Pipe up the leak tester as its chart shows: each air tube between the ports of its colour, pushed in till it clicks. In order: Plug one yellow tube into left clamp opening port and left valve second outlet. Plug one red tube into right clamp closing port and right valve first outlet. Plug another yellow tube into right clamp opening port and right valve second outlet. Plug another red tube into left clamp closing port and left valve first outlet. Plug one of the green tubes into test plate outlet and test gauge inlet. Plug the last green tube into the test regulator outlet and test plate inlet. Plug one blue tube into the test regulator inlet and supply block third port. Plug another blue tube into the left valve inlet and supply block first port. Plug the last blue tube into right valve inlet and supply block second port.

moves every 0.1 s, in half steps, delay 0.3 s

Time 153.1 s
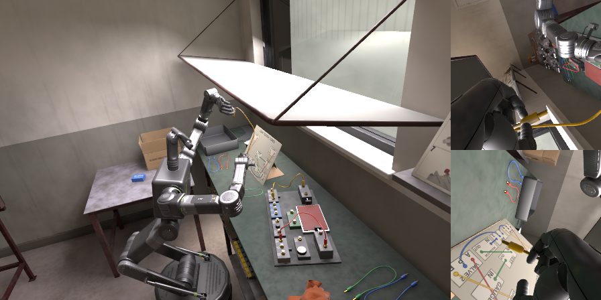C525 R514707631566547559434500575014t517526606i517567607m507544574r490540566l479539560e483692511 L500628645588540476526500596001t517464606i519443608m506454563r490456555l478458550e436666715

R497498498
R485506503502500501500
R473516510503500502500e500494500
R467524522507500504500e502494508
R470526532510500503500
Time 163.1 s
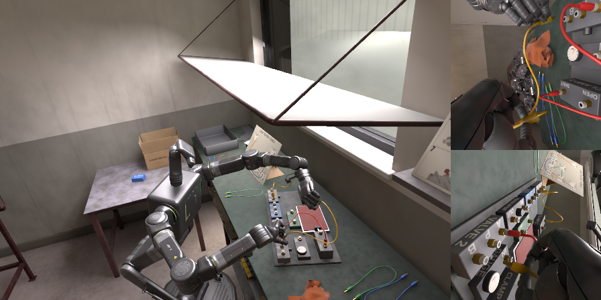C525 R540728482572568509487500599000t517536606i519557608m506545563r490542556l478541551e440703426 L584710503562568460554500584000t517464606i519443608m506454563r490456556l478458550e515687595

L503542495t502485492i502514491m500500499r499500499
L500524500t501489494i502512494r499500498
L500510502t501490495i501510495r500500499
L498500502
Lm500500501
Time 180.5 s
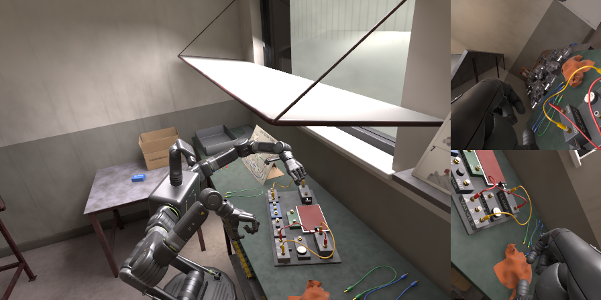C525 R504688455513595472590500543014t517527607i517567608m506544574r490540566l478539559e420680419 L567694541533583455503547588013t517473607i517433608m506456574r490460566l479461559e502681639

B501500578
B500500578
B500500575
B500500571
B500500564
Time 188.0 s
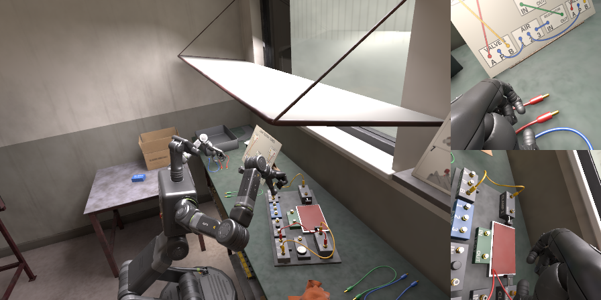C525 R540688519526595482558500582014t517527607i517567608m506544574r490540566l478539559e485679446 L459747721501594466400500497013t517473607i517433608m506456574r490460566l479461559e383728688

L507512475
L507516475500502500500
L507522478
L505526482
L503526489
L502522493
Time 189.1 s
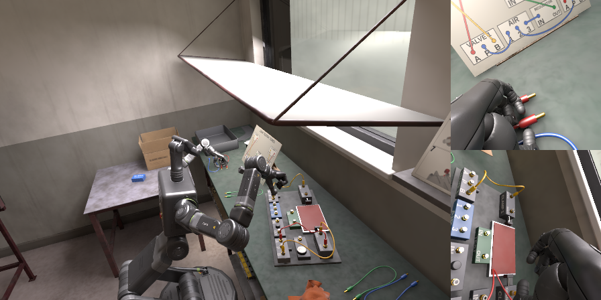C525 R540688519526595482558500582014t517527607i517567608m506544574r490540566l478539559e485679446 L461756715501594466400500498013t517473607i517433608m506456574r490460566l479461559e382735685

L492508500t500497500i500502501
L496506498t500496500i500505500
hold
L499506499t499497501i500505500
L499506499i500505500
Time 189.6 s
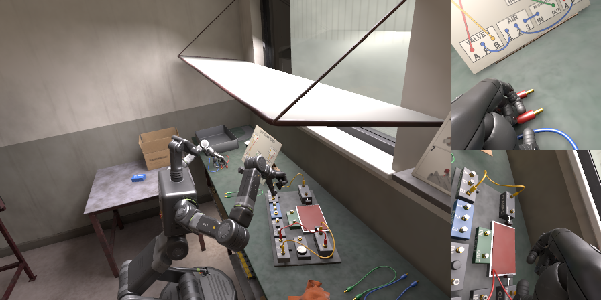C525 R540688518526595482558500582014t517527607i517567608m506544574r490540566l478539559e485679446 L460757715501594466400501498011t518471606i518434608m506456574r490460566l479461559e381736684

Lt499501501i501505500
L501508499t499504501i501506499
L501508499i501506500
Lt499502502i500501500
L499508499t500493499i501507495m500500499r500500498l500500499
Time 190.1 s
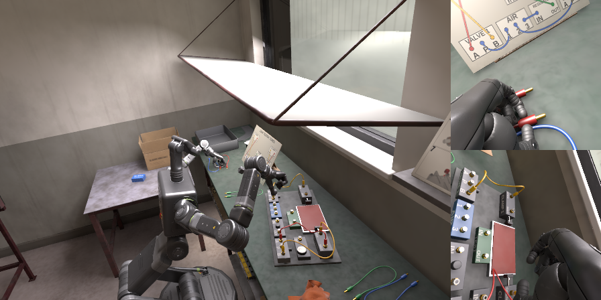C525 R540688518526595482558500582014t517527607i517567608m506544574r490540566l478539559e485679446 L459757714501594466400500498003t518468605i518442608m506457574r490460566l479461559e381736684

Lt501484495i503514490m500500497r500500497l500500497
L499500499t502479490i505519486r500500497
L500490497t502479489m500500497r500500497l501500497
L501482499i505521485m500500497r500500497
L501472499t502479487m500500497r500500497l501499498
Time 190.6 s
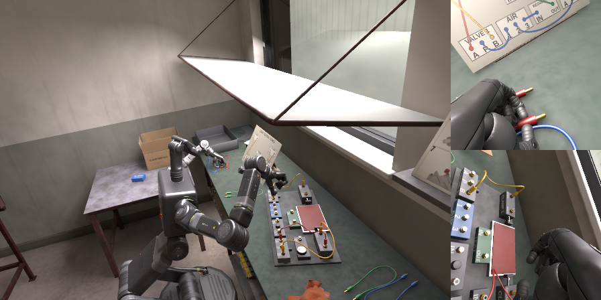C525 R539688518526595482558500582014t517527607i517567608m506544574r490540566l478539559e485679446 L459757715501594466400500498001t519467605i519444608m506456572r490460564l479461557e381736684

L499464499m500500497r500500497l500500498
L499460499e498478510
L499472499m500500497r500499497l500500498
hold
Lm500500497l500499498
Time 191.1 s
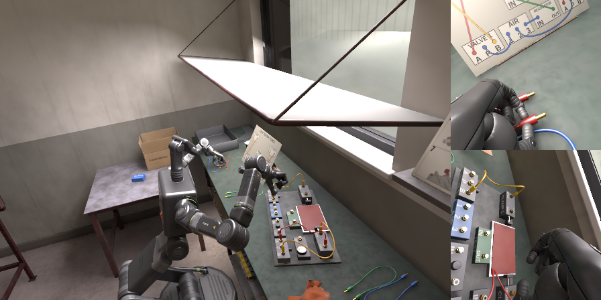C525 R540688519526595482558500582014t517527607i517567608m506544574r490540566l478539559e485679446 L459753715501594466400500498000t519466606i519445609m506456568r490460560l479460554e381734685

hold
Lm500499498r500499499l500499499
L500488500
L501474501
L501452504502504496500r499498499l500499500
L500434506503510489500
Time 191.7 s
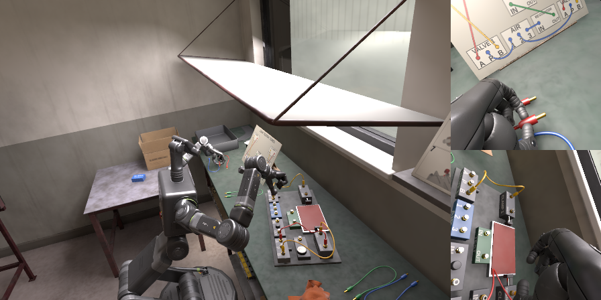C525 R540688519526595482558500582014t517527607i517567608m506544574r490540566l478539559e485680446 L459750715501594466400500498000t519466606i518444609m506456564r490459557l478459551e381732686

L497416508505518479500
L498406510510526469500
L498400510513534464500
L498398507518536460500
L498402507519536458500
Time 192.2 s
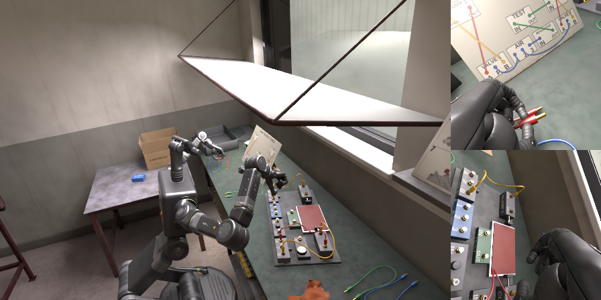C525 R540688519526595482558500582014t517527607i517567608m506544574r490540566l478539559e485680446 L459736717507594468401510506001t519466606i518444609m506455563r490457556l478458551e383726689

L497406506519536458500
L497406506522534459500e504444513
L500408503525534459500e501440510
L501414501525528462500e498442507
L500422500523524466500e501452504
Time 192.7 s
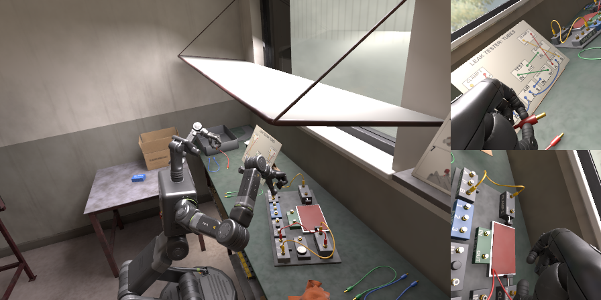C525 R540688519526595482558500582014t517527607i517567608m506544574r490540566l478539559e485680446 L460712719531592477416538539001t519466606i518444609m506455563r490457556l478458551e386715692

L499428501523520469500e513466505
L500430500524516470500
L503424497527514470500
L503416494530510470500
L505400490536506468500
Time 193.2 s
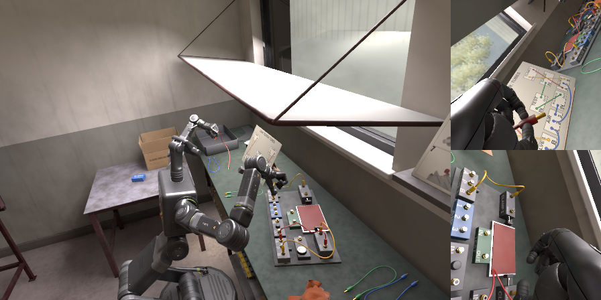C525 R540688519526595482558500582014t517527607i517567608m506544574r490540566l478539559e485680446 L461692721554583485442549565001t519466606i518444609m506455563r490457556l478458551e389704694

L508386485541500468500
R497500503 L512374478547492471500
R492504515 L517370468549482477500
R486508535 L523374454548474484500
R478512553499498499500 L531382436547468490500
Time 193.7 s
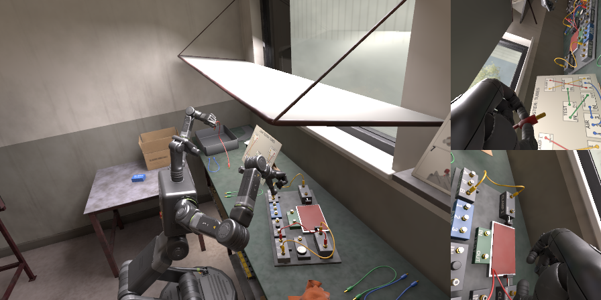C525 R540688519526595482558500582014t517527607i517567608m506544574r490540566l478539559e485680446 L464668720573568505458540581001t519466606i518444609m506455563r490457556l478458551e401699695

R471518569499492496500 L538406417544466495500
R463522587495480491500 L545438397541466501500
R460526601494468487500e532480544 L550472385532472503500e529484493
R455526611492460483500e536480551 L553494379523482501500
R453528612492454480500e536484554 L554502375511490501500
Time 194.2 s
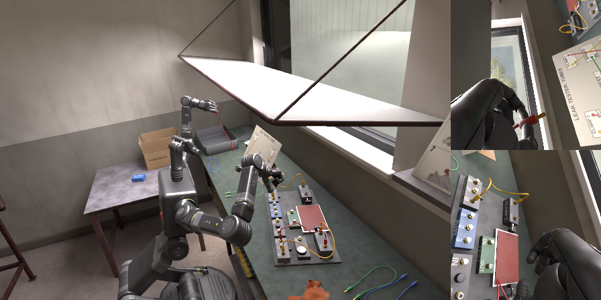C525 R535691531528594482555500584014t517527607i517567608m506544574r490540566l478539559e491677452 L471640707572551547440511579001t519466606i518444609m506455563r490457556l478458551e411688693

R454526610491450478500e538490557 L557504375
R457526601494448478500e534494558 L560504376
R460522596498448477500e530500551 L564502380
R462522592500448476500 L567502380
R465516586501450477500 L571498385
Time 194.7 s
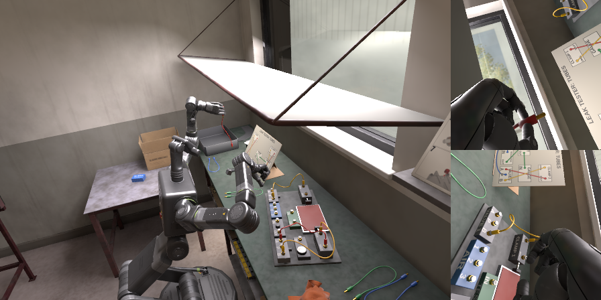C525 R525698559548587489521501598014t517527607i517567608m506544574r490540566l478539559e500673466 L485639678564544562431499572001t519466606i518444609m506455563r490457556l478458551e423684690

R463518585504448478500 L566496389
R463520585507448478500 L552490396
R460522587508448476500e525520545 L526484409e543460458
R459522589511450476500 L495478429e510456475
R456524591514450477500 L471476453e491458487
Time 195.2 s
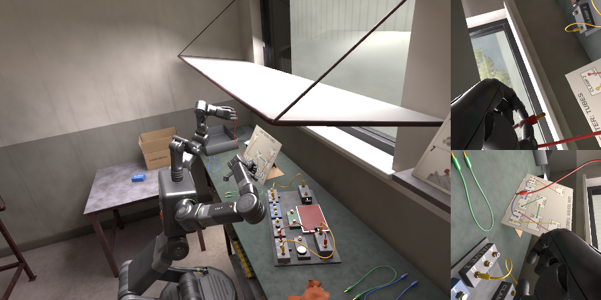C525 R518703580563577510482502598014t517527607i517567608m506544574r490540566l478539559e505675476 L501640652564545562431500572001t519466606i518444609m506455563r490457556l478458551e439678681

R454528598517452477500 L466480474e483470496
R457528607518454478500 L475488487e484482501
R466530612519456480500 L489496497
R480526612518464484500
R498520602513478491500
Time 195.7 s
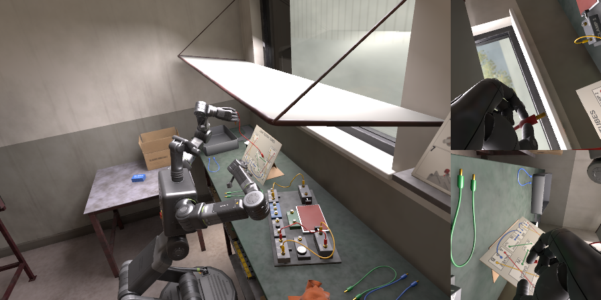C525 R507709607564559548439501579014t517527607i517567608m506544574r490540566l478539559e513683493 L500635636565544562431500572001t519466606i518444609m506455563r490457556l478458551e442667675

R514512590509488495500 L497496497
R523504571
R526502552
R522498534
R517498519
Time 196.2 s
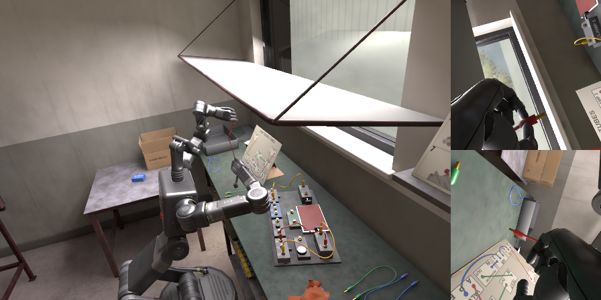C525 R505714634556547568423500564014t517527607i517567608m506544574r490540566l478539559e514689513 L499635636565544562431500572001t519466606i518444609m506455563r490457556l478458551e441666675

hold
hold
hold
hold
hold
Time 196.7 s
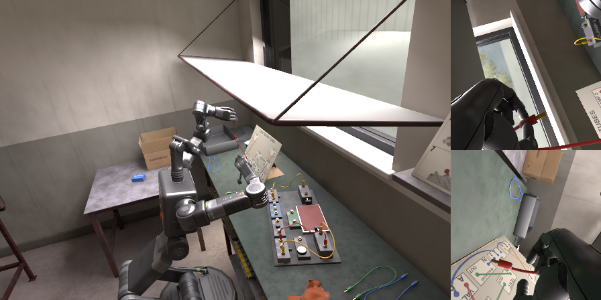C525 R509715641556547568423500564014t517527607i517567608m506544574r490540566l478539559e514688517 L499635636565544562431500572001t519466606i518444609m506455563r490457556l478458551e441666675

R500498497
R499498496
hold
R499498496
hold
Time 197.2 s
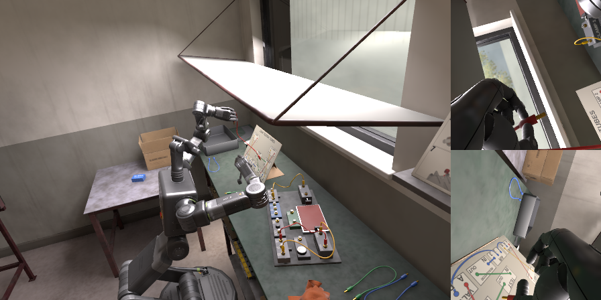C525 R509714641556547568423500564014t517527607i517567608m506544574r490540566l478539559e514688517 L499635636565544562431500572001t519466606i518444609m506455563r490457556l478458551e441666675

hold
hold
hold
hold
hold
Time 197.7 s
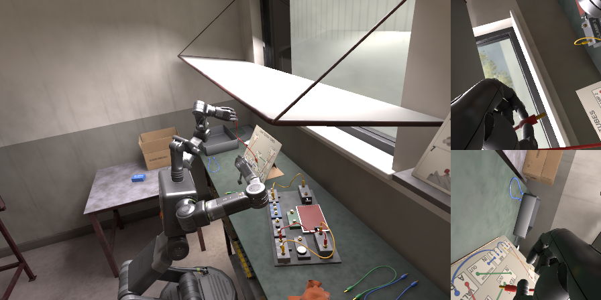C525 R509715641556547568423500564014t517527607i517567608m506544574r490540566l478539559e514688517 L499635636565544562431500572001t519466606i518444609m506455563r490457556l478458551e441666675

hold
hold
hold
hold
hold
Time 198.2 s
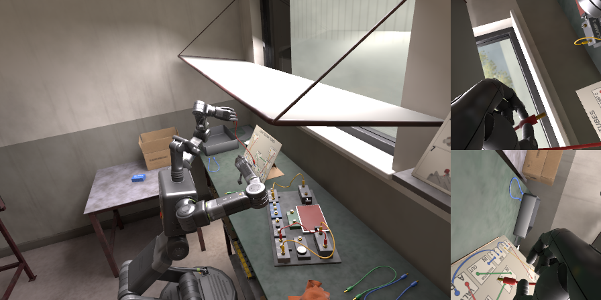C525 R509715641556547568423500564014t517527607i517567608m506544574r490540566l478539559e514688517 L499635636565544562431500572001t519466606i518444609m506455563r490457556l478458551e441666675

hold
hold
hold
hold
hold
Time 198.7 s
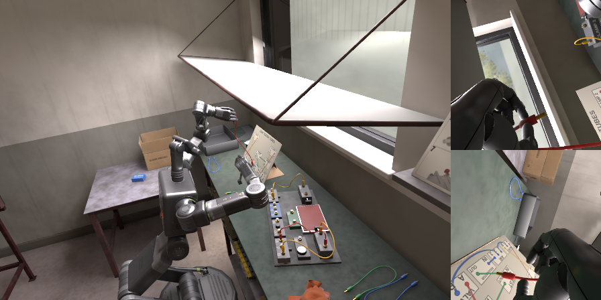C525 R509715641556547568423500564014t517527607i517567608m506544574r490540566l478539559e514688517 L499635636565544562431500572001t519466606i518444609m506455563r490457556l478458551e441666675

hold
hold
hold
hold
hold
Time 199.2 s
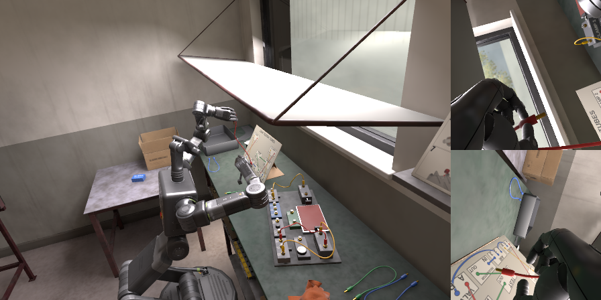C525 R509715641556547568423500564014t517527607i517567608m506544574r490540566l478539559e514688517 L499635636565544562431500572001t519466606i518444609m506455563r490457556l478458551e441666675

hold
hold
hold
hold
hold
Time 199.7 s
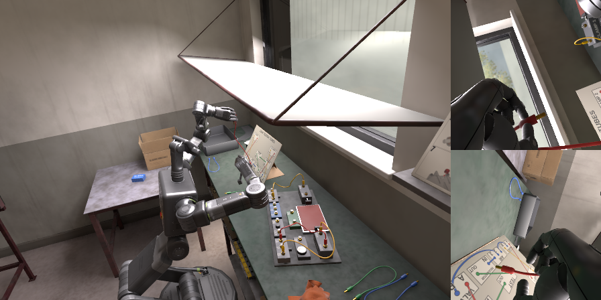C525 R509715641556547568423500564014t517527607i517567608m506544574r490540566l478539559e514688517 L499635636565544562431500572001t519466606i518444609m506455563r490457556l478458551e441666675

hold
hold
hold
hold
hold
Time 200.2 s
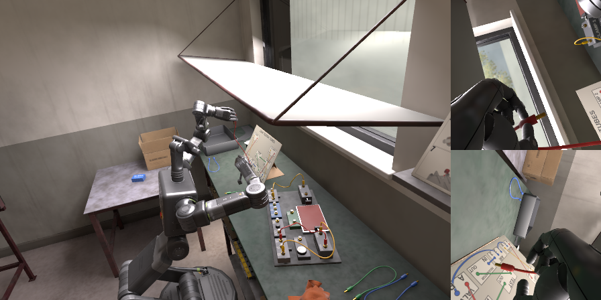C525 R509715641556547568423500564014t517527607i517567608m506544574r490540566l478539559e514688517 L499635636565544562431500572001t519466606i518444609m506455563r490457556l478458551e441666675

hold
hold
hold
hold
hold
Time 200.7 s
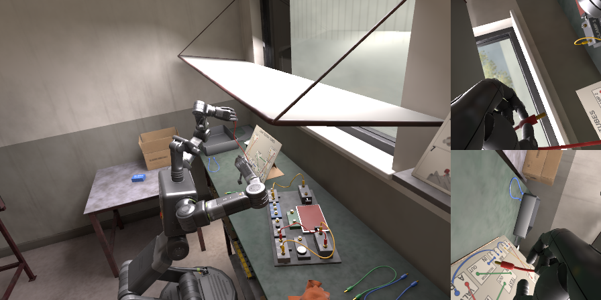C525 R509715641556547568423500564014t517527607i517567608m506544574r490540566l478539559e514688517 L499635636565544562431500572001t519466606i518444609m506455563r490457556l478458551e441666675

hold
hold
hold
hold
hold
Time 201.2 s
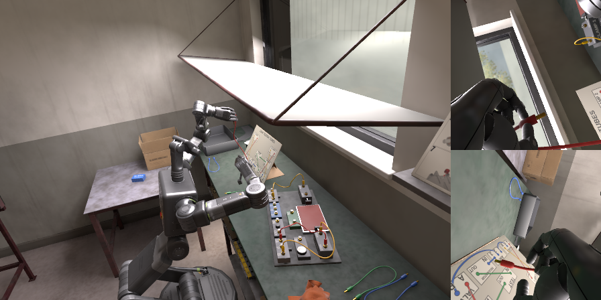C525 R509715641556547568423500564014t517527607i517567608m506544574r490540566l478539559e514688517 L499635636565544562431500572001t519466606i518444609m506455563r490457556l478458551e441666675

hold
hold
hold
L492502485501502499500
L486506475501506499500e488496505
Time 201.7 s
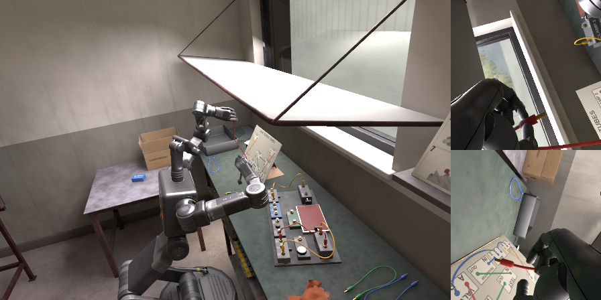C525 R509715641556547568423500564014t517527607i517567608m506544574r490540566l478539559e514688517 L499635636565544562431500572001t519466606i518444609m506455563r490457556l478458551e441666675

L479508465501514499500e480496510
L474508462500522500500e482504513
L474510459500532500500e495514510
L479510459500534500500e502520509
L482508462500532500500e502520509
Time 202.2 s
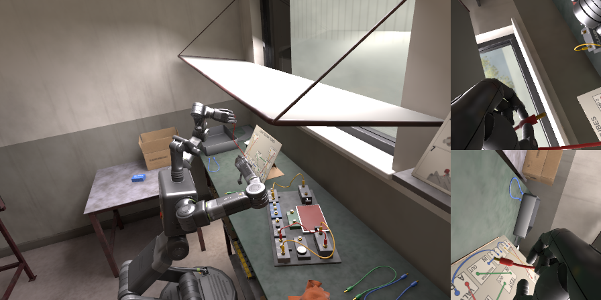C525 R509715641556547568423500564014t517527607i517567608m506544574r490540566l478539559e514688517 L496637631570543556437500578001t519466606i518444609m506455563r490457556l478458551e439666677

L482508462499526501500
L482508468499516501500
L486506475500508500500
L491502484
hold
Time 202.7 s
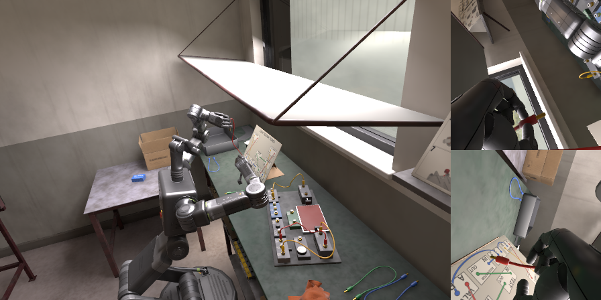C525 R509715641556547568423500564014t517527607i517567608m506544574r490540566l478539559e514688517 L492639621581544538457500591001t519466606i518444609m506455563r490457556l478458551e439670678

L499498496
hold
hold
hold
hold
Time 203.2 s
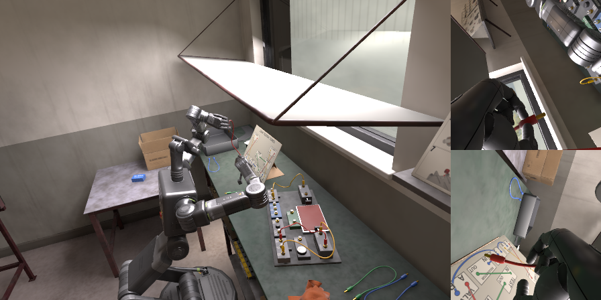C525 R509715641556547568423500564014t517527607i517567608m506544574r490540566l478539559e514688517 L491640620582544537459500591001t519466606i518444609m506455563r490457556l478458551e439670678

L497498497
L496498496
hold
hold
hold
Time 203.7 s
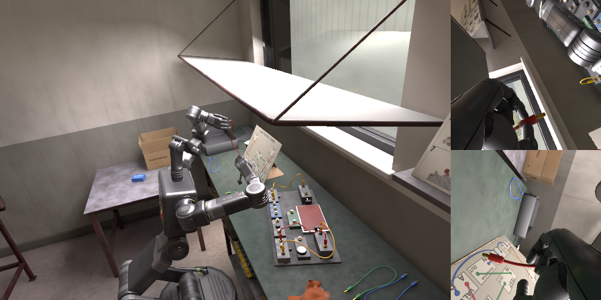C525 R509715641556547568423500564014t517527607i517567608m506544574r490540566l478539559e514688517 L491640620582544537459500591001t519466606i518444609m506455563r490457556l478458551e439670678

R492498491496502501500
R485498484490504501500
R479496476481506503500
R477496472474508504500
R480502475467510508500
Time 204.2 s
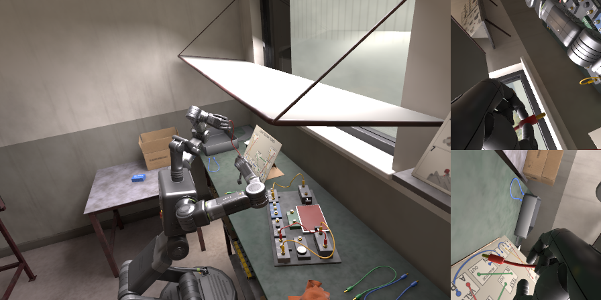C525 R508715639557549566424501565014t517527607i517567608m506544574r490540566l478539559e514687517 L491640620582544537459500591001t519466606i518444609m506455563r490457556l478458551e439670678

R485506481461514511500e482448530
R493506490461516514500e479456543
R496504496465516515500e481468542
R499500496471514516500
R505496493477510513500
